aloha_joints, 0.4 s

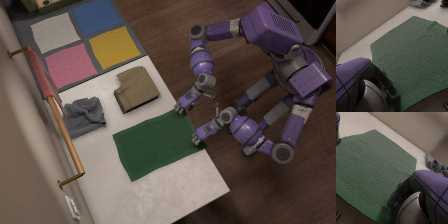R joints 88 39 -75 116 25 -81 75, 528 -77 830, 8 3 -100, 100 0 8, 36, tips 15 22 124, 21 72 125, 4 74 125, -12 75 121. L joints 88 40 -74 116 26 -80 74, 533 85 831, 8 -4 -100, -100 0 -8, 38, tips 15 -20 124, 21 -73 125, 4 -74 125, -13 -75 122. Torso joints 375. Base. Camera 960 571 2415, -20 -39 -90, -89 46 0
[1.528, 0.698, -1.297, 2.024, 0.451, -1.392, 1.292, 0.40, 0.015, -0.020, 0.124, 0.021, -0.073, 0.125, 0.004, -0.074, 0.125, -0.013, -0.075, 0.122, 1.530, 0.679, -1.307, 2.032, 0.441, -1.417, 1.303, 0.38, 0.015, 0.022, 0.124, 0.021, 0.072, 0.125, 0.004, 0.074, 0.125, -0.012, 0.075, 0.121, 0.375, 0.000, 0.000, 0.000]

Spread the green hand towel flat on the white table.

[1.502, 0.682, -1.313, 1.992, 0.375, -1.355, 1.308, 0.42, 0.015, -0.019, 0.124, 0.021, -0.074, 0.125, 0.004, -0.074, 0.125, -0.013, -0.075, 0.122, 1.517, 0.673, -1.342, 2.005, 0.369, -1.368, 1.336, 0.42, 0.015, 0.019, 0.124, 0.021, 0.074, 0.125, 0.004, 0.074, 0.125, -0.012, 0.074, 0.121, 0.376, 0.000, 0.000, 0.000]
